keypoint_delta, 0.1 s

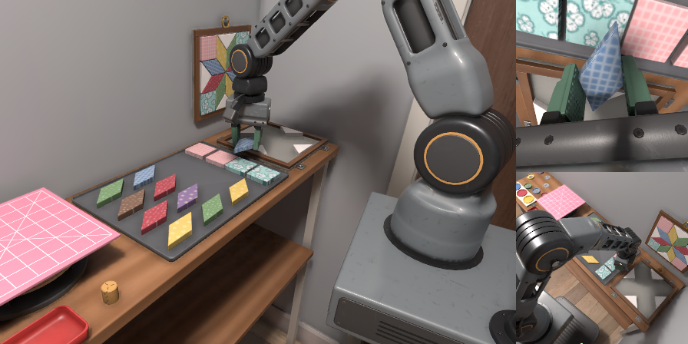R -1 349 803, 1 100 -1, -98 1 18, 39. Camera 409, 4 47 88, 100 -7 0

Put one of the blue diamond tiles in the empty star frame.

R513500539493500494506500509
